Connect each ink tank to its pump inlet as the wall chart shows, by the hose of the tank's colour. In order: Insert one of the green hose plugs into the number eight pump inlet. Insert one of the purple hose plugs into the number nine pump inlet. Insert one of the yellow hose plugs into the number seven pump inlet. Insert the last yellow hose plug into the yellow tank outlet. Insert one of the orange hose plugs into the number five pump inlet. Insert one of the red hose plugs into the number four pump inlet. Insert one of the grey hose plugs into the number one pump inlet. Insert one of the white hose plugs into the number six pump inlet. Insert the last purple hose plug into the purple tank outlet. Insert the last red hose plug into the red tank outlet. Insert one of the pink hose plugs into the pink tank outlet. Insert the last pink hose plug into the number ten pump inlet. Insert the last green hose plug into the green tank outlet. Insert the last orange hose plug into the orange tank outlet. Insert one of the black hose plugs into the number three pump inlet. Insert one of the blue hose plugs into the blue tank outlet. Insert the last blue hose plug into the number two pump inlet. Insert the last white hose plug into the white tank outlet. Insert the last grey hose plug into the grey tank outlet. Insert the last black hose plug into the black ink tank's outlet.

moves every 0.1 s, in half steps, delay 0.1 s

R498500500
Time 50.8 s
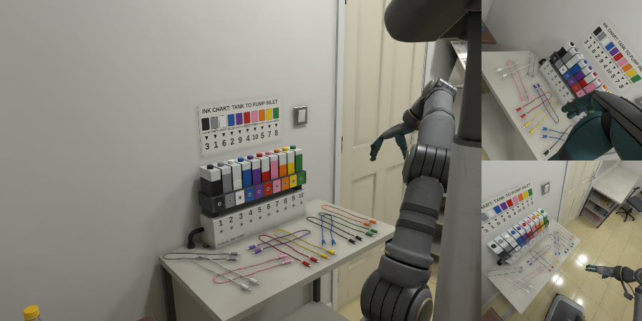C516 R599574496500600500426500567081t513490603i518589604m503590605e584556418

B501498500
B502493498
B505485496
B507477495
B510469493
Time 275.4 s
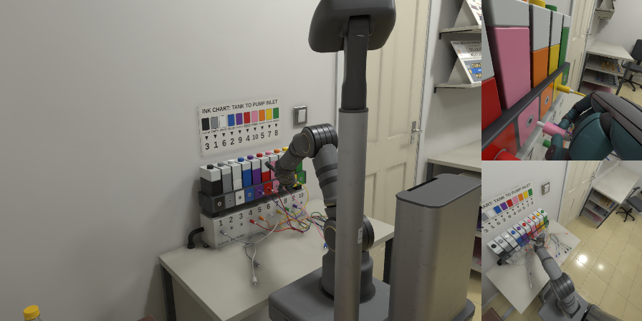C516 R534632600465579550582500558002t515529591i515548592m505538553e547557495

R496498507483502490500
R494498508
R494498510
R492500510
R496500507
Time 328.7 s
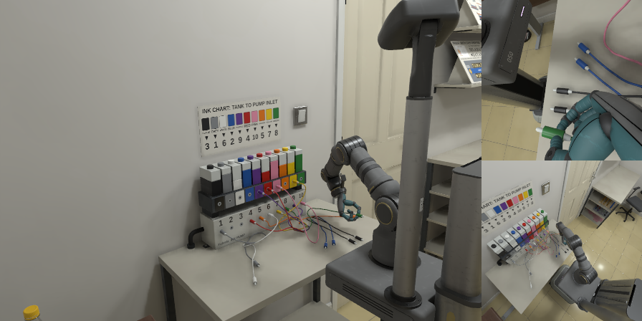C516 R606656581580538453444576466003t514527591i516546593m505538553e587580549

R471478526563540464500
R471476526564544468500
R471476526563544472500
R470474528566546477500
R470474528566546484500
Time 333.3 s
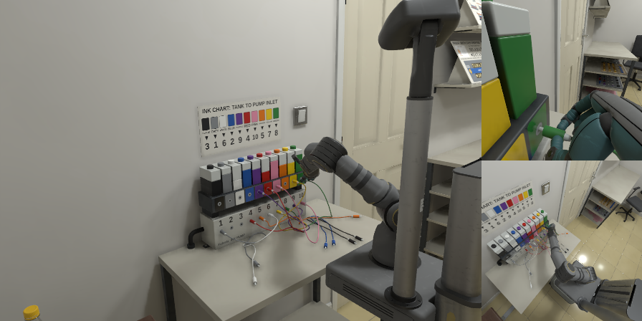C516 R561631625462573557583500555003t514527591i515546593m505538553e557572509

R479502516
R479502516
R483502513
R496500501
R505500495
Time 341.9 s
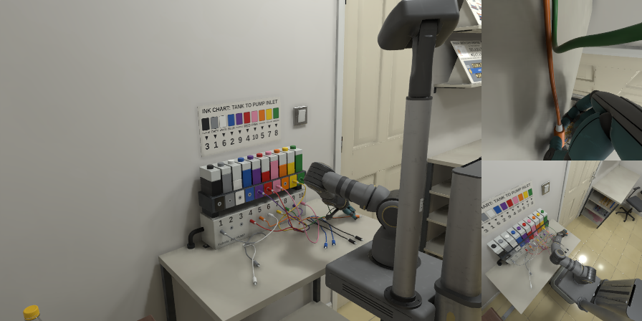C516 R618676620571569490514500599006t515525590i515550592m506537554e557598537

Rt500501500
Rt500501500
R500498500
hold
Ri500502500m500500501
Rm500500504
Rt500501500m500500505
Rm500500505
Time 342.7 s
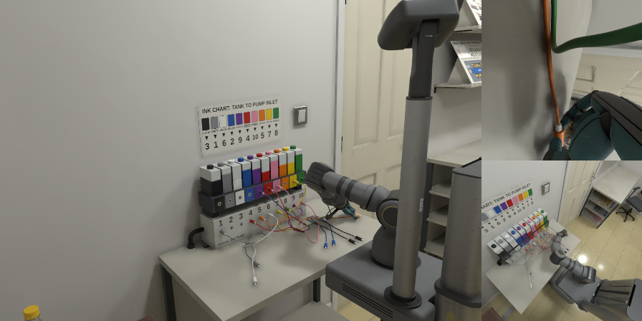C516 R618675620571569490514500599008t515524590i515553592m506537555e557598537

Rm500500505
Rt500505500i500494499
hold
Ri500495500
Rt500500499i500498499
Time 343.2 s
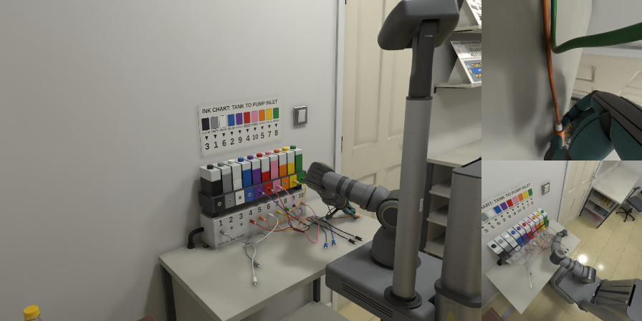C516 R618675620571569490514500599004t515527590i515551592m506536562e557598537

Rt500505497i501494496m500500498
Rt501510494i502489493m500500497
Rt502512494i503488493
Rt502513494i503487493m500500497
Rm500500497
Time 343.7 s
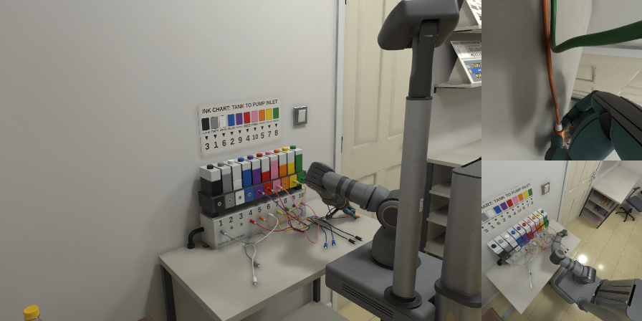C516 R618675620571569490514500599003t515528590i515549591m506537560e557598537

Rt501514493
Rm500500497
hold
hold
Ri503487492m500500498
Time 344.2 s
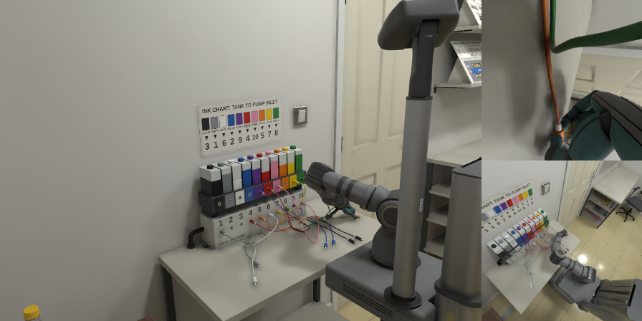C516 R618675620571569490514500599003t515528590i515549592m506537555e557598537

hold
R502500501
Rm500501499
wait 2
R497476495500492502500
R493450489500482502500
R485428475501462504500
R476428463499442504500
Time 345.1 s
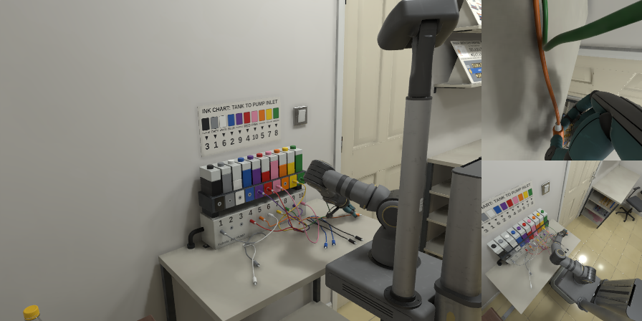C516 R617672619571570493510500600003t515528591i515549592m506538553e557595535

R468436454499428504500
R465446451497420505500
R464452453498418507500
R462456456496418507500
R459458461495418505500
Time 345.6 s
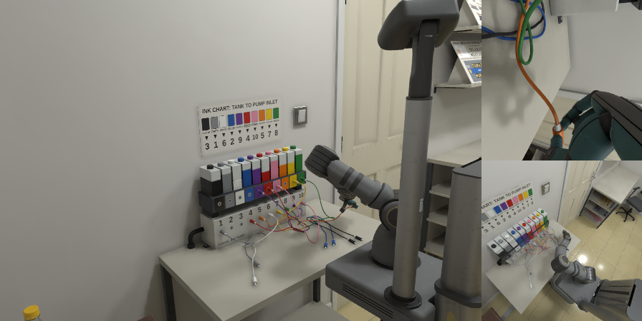C516 R610658611562572529458500591003t515528591i515549592m506538553e557579521

R458460463495418505500
R456460464495418505500
R454460466495418505500
R451460469495418503500
R447458470492418502500e539476507
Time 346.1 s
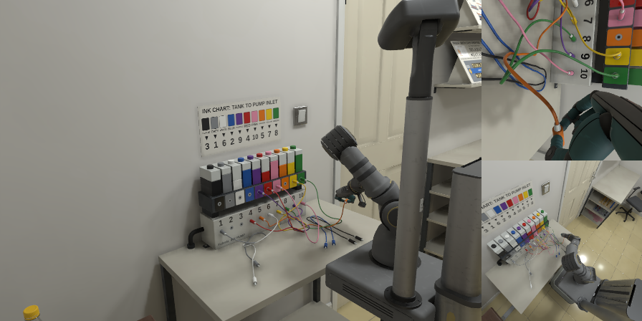C516 R599649603531576557412500548003t515528591i515548592m506538553e569564518

R441458471492420502500e527484508
R435456473492420500500e518492508
R428456477494422500500
R419456481494424500500
R404456489496430499500
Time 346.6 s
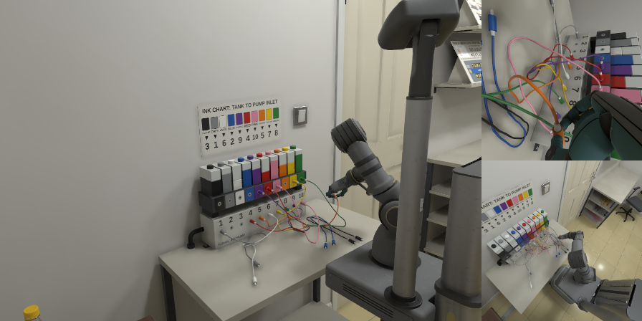C516 R584639596492579561401500487003t514528591i515548592m506538553e575560518

R391460500496438499500
R381466517498452499500
R378476532498466499500e468530520
R389488550498480500500e464540530
R403498559500490500500
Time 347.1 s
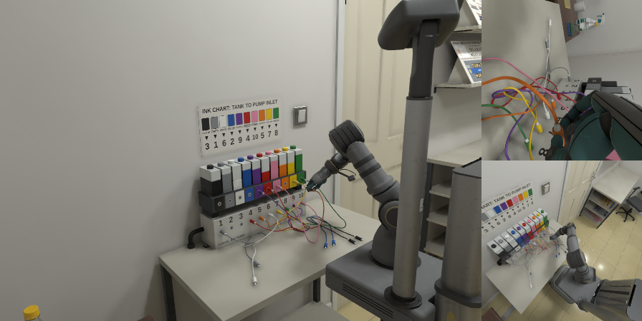C516 R559631596468581549416500446003t514528591i515548592m506538553e573562520

R429504561500496502500
R449506552
R473504533
R490502517
hold
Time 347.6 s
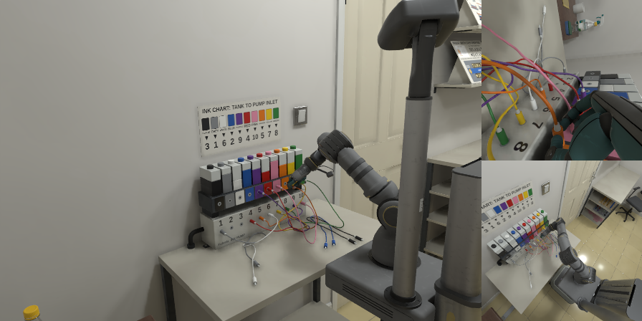C516 R543632607466582547419499441003t514528591i515548592m506538553e568571528

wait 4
R500498502
hold
hold
hold
R499496504507502504500t503520487i504482487
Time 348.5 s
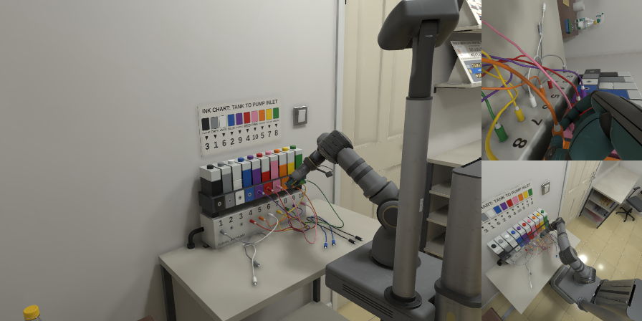C516 R543632608466581547419499442003t514528591i515549592m506538553e568571528

R496494507512504507500t504523484i505479484
R492494510512504507500t504525483i505478483
R490496511
R491498513
R493498512
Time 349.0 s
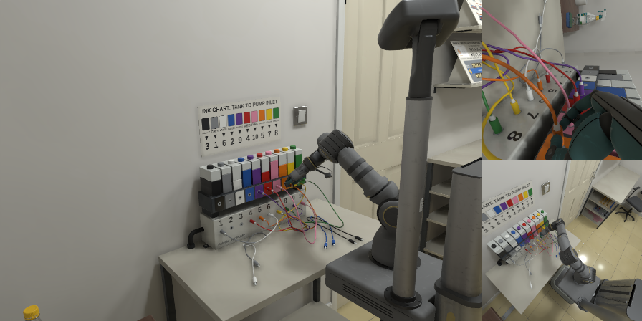C516 R541631609464577553417500444003t515528591i516549593m506538553e568570527

Rt504524482i505477481
hold
hold
R498502507
R496502509
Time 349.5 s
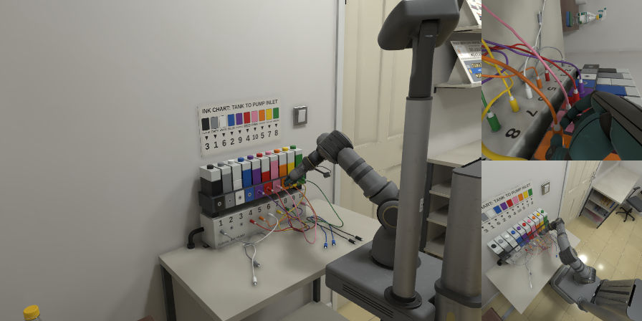C516 R540630610464577553418500443002t515529591i516549593m506538553e568571528

R493502514
R493502514
R495502514
hold
hold
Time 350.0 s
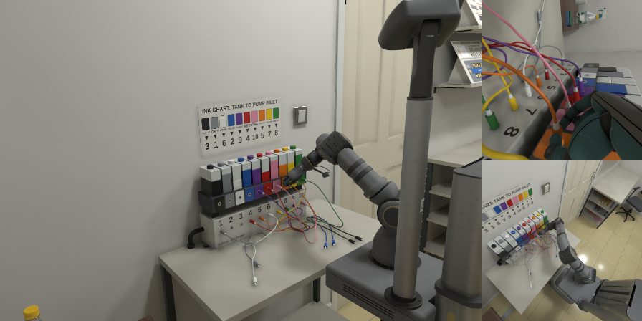C516 R539630611464577553418500443003t516528591i516549592m506538553e568572529

hold
R499502513
R500502515
R498502517
R497502519
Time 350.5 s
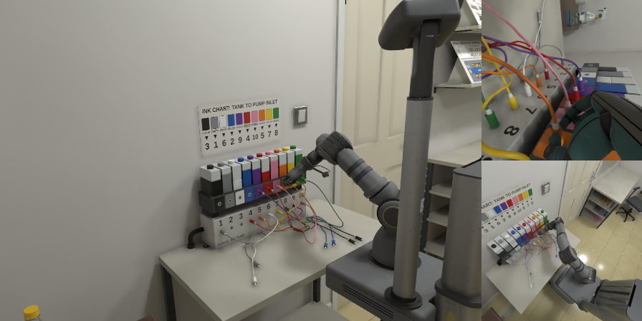C516 R539630612463577553418500443003t517528591i516549592m506538553e568572530

R495502522
R493504522i505478483
hold
hold
hold
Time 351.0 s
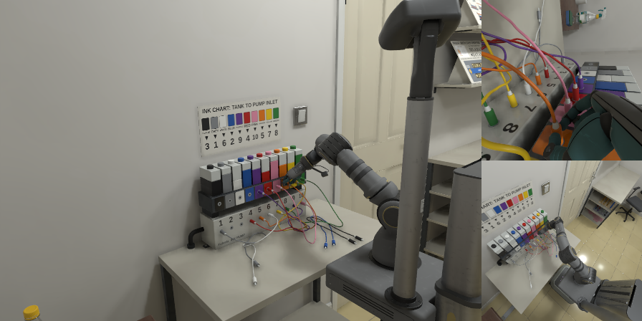C516 R539630613463577553418500443002t518529591i516549592m506538553e568573531

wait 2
R503502505
R507502494
R505502497
R504502499
Ri506477481
hold
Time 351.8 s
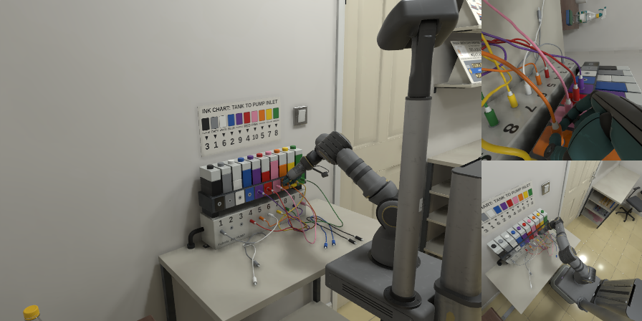C516 R539631613463576553418500443002t517529591i515549592m506538553e568572530

R502502501
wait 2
R500502506
R496502509
R497502511
R496502509
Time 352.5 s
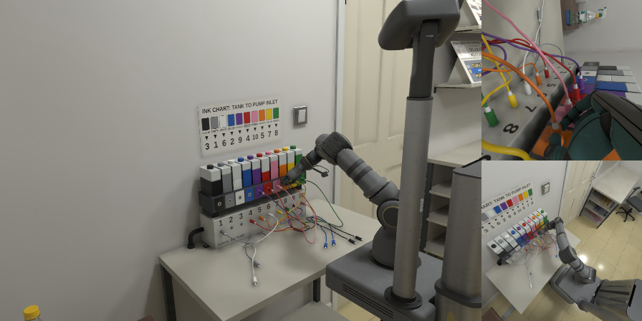C516 R539630613464577553418500443002t517529591i515549592m506538553e568572530

R500502506
R501502504
hold
hold
R501502504
hold
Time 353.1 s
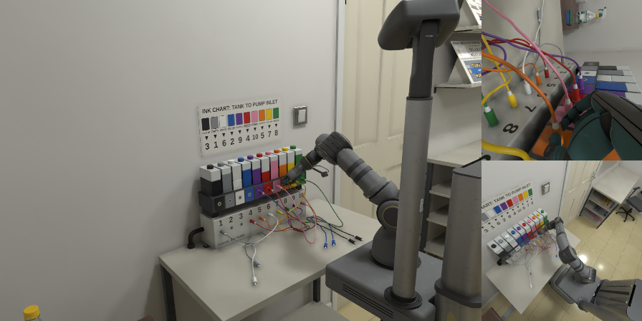C516 R539630613464577553418500443002t517529591i515549592m506538553e568572530

hold
R500500502
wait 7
Rt501518489i504482488
Rt500506497i501494497
Rt500499500i500501500
Rt500498500
Rt500498500i500502500
R500500500t500497500i500503500
Rt499494500i499507500m500500502
Rt498496499i499506499m500500505
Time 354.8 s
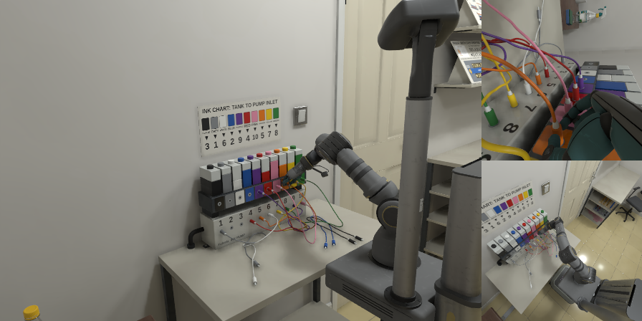C516 R539630613464577553417500444006t517526591i515551592m506538553e568572530

Ri499503499m500498506
Rm500499506
Rt499500500m500500505
hold
R504494499t499501500
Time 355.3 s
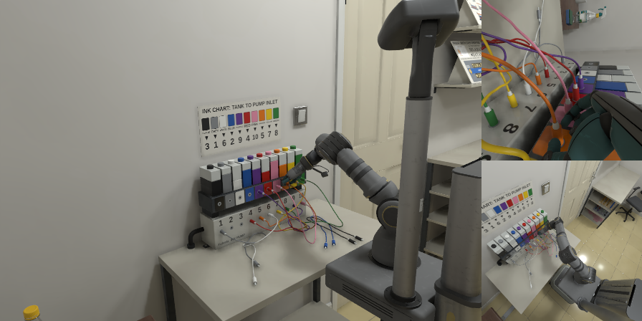C516 R539630613464577553417500444012t515522590i514556591m506536560e568572530

R512472489
R525454475496500499500
R549460459481500488500
R571486447461500475500
R589520445446502464500
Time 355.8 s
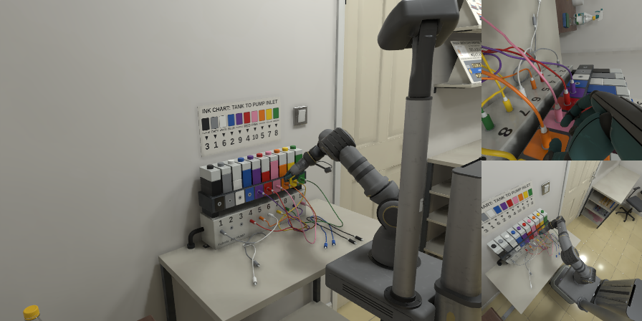C516 R541625610464577552417500444011t514523590i514556591m506537562e570568527

R596546445438502460500
R599560444436502458500
R601564444436502456500
R603566443436502458500e518530549
R605568443436502458500e532526552
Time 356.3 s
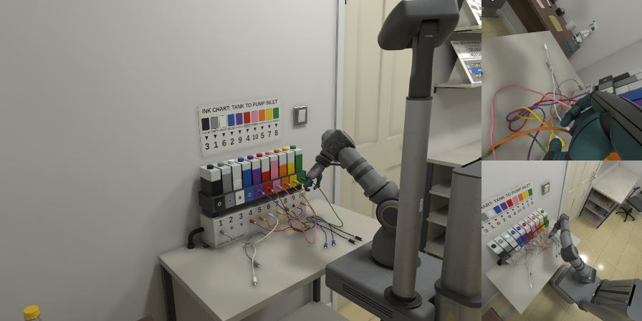C516 R562633596489598516417499445011t514523590i514556591m506537562e571572533

R605568443436500460500e541526556
R603570443436500458500e533542558
R599576444436500460500
R594584448438502460500
R581590453446502466500
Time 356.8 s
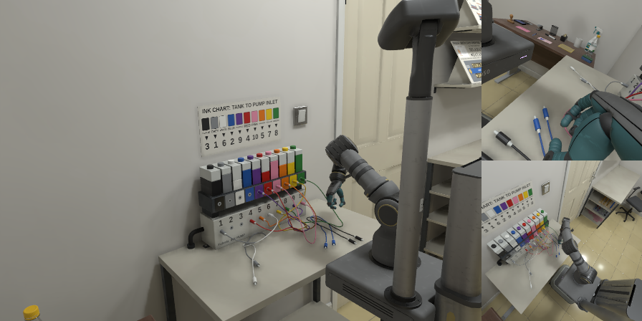C516 R589649581523590464416500446011t514523590i514556591m506537562e578580545

R563594464456502472500
R541586475471500483500
R523572486485500489500
R509542494
R501518498500500498500
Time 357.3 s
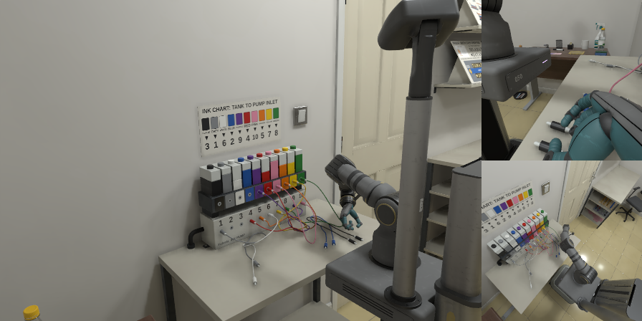C516 R602667572537569438415499447011t514523590i514556591m506537562e580599555

R500502500
hold
hold
R503506495498498499500
R508514490495498497500
R507520488495498497500
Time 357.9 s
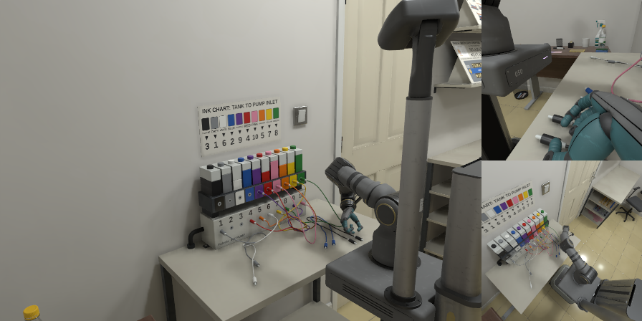C516 R603671572539568438415500447011t514523590i514556591m506537562e580601555

R508520490
R504520493498500499500
R503518497
R500512500
R500506500
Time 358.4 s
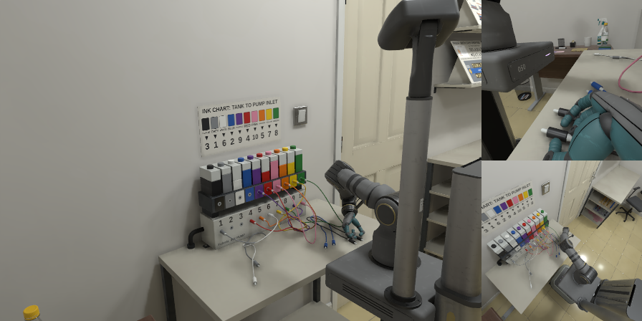C516 R604675569540565436415500447011t514523590i514556591m506537562e580604556

Rm499500501
hold
hold
R500502500t500504500i500495500
Rm500500501
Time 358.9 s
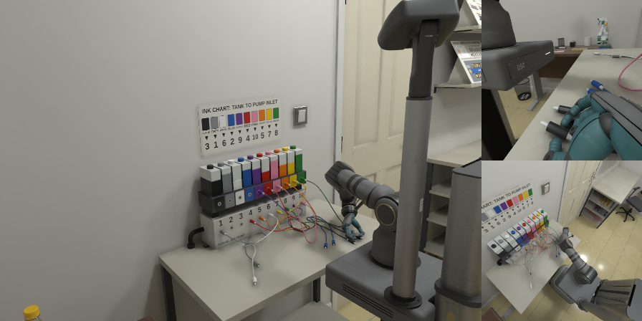C516 R604676570540566436415500447011t514523590i514556591m505537561e580604556

Rt500504500
R502502500i500495500
Ri501495500
Rt500501500i500500499
Rt500500499i500498498
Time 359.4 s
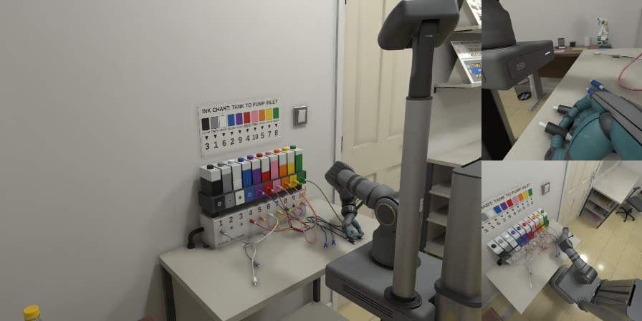C516 R604676570540566436415500447004t514527591i515550592m505536561e580604556

Rt501506496i501493496m500500499
Rt501511494i502488494m500500497
Rt501511494i502488494
Rt502513494i503488494m500500497
Rt501509496i501492496m500500497
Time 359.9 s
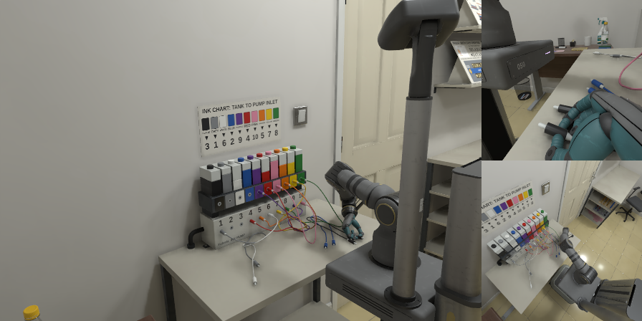C516 R604676569540566436415500447002t514528590i516548591m505537558e580604556

Rt501505498i499494498
R498500500m500500498
Rm500500498
Ri501494497m500500498
hold
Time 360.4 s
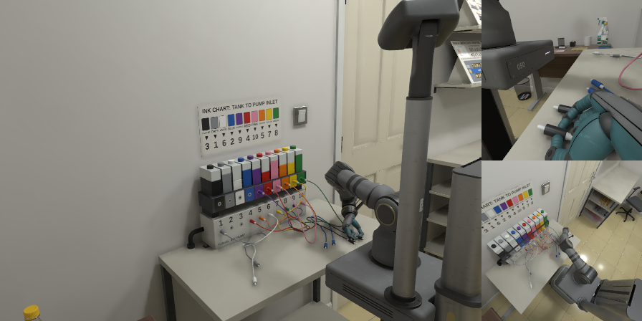C516 R604676569540566436415500447002t514528590i516548592m505537555e580604556

hold
R503478505500504500500t501509496i502492495m500501499
R510456514500512500500t501510495i502491494
R524436531500530500500t501511495i501490494e549468513
R534432545498546500500e587462519
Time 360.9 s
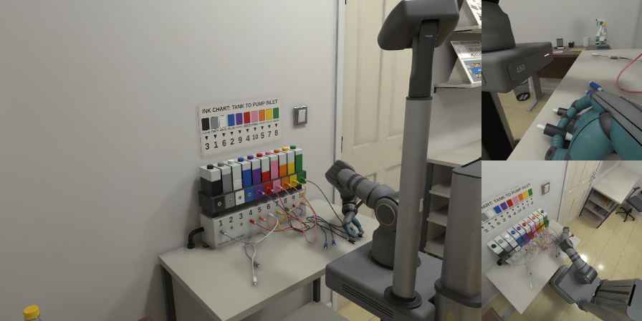C516 R604674570539566436415500448003t515528590i517548591m505537553e581603556

R543434555498560500500i501490495e621458521
R543438557498568499500t502513494i502488494e631460513
R541444556498572499500t503515492i503486492e620466501
R538448552496574499500t503517490i503484490e601474493
R535450549496576501500t503519488i503483487e585472485
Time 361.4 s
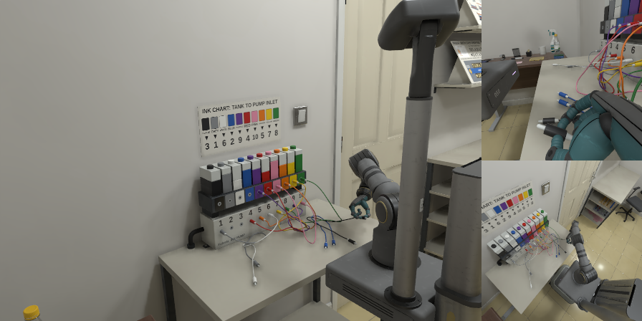C516 R612659581507565424400500491002t514528590i517547592m505538553e604594559

R532450544496576501500t504521487i504481486e579462476
R527448541496576501500t504522486i505481485e563454472
R524448537495576503500
R521448534495576503500
R520448530495576505500
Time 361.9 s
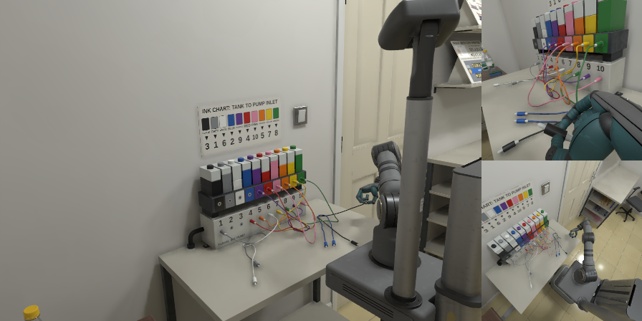C516 R617648591468562429409501542002t514528590i515547592m505538553e621586555

R517444529495576505500t503520487i504482486
R515444525494576508500t502516490i503485490m500501499
R512442522494576508500t502512493i502489493
R509442520496576509500t502510495i502490495
R506440517497574511500i501490494
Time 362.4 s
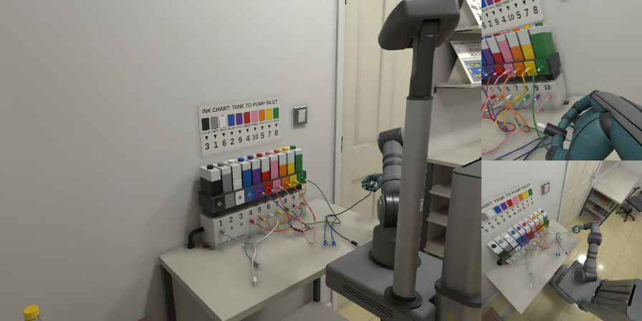C516 R620635599427556461453501589003t514528590i516547592m505538552e621572545

R504440516499574511500t502511494
R501440514499574513500
R501440512501574512500t503513494i497490494
R499442511501568512500t504515492i497488492m500499501
R496448509502562510500t504512494i498490494
